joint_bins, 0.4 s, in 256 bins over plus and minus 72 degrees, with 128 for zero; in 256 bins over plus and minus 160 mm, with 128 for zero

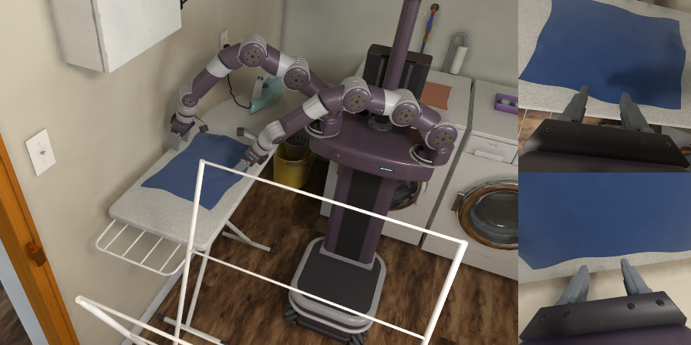R joints 67 49 2 86 -12 31 33, 247 -684 953, -1 -24 -97, 100 0 -1, 57. L joints -66 61 3 67 39 22 122, 267 -422 950, -2 -56 -83, -100 2 1, 57. Torso joints 745. Camera 1424 83 1945, -73 -27 -63, -39 92 5

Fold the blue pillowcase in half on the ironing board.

129 130 128 125 129 129 129 155 127 133 126 123 126 129 130 154 128
